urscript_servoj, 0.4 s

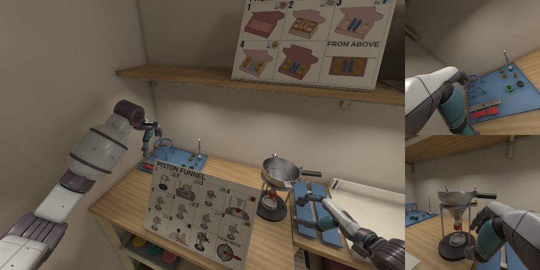R joints -14 61 3 123 35 -17 57, 550 -340 114, 40 54 -74, 91 -15 39, 46, tips 21 25 153, 30 91 155, 6 91 154. L joints 53 36 -21 97 34 -89 18, 780 331 227, 0 7 -100, -100 3 1, 119, tips 22 30 142, 30 -146 143, 5 -146 144. Torso joints 552. Base. Camera 139 9 695, 85 9 -52, 10 -99 0
servoj([-0.2514, 1.0698, 0.0457, 2.1398, 0.6135, -0.2932, 0.9929]) # right
rq_move(156) # right
set_thumb([0.021, 0.025, 0.153]) # right
set_index([0.030, 0.091, 0.155]) # right
set_middle([0.006, 0.091, 0.154]) # right
servoj([0.9166, 0.6288, -0.3705, 1.6971, 0.5848, -1.5571, 0.3106]) # left
rq_move(0) # left
set_thumb([0.022, 0.030, 0.142]) # left
set_index([0.030, -0.146, 0.143]) # left
set_middle([0.005, -0.146, 0.144]) # left
set_torso([0.552])
set_base([0.000, 0.000, 0.0000])

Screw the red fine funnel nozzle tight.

servoj([-0.1841, 0.9218, 0.0571, 2.1004, 0.6717, -0.3907, 1.1135]) # right
set_middle([0.006, 0.092, 0.154]) # right
set_thumb([0.021, 0.030, 0.141]) # left
set_base([0.000, 0.000, -0.0003])
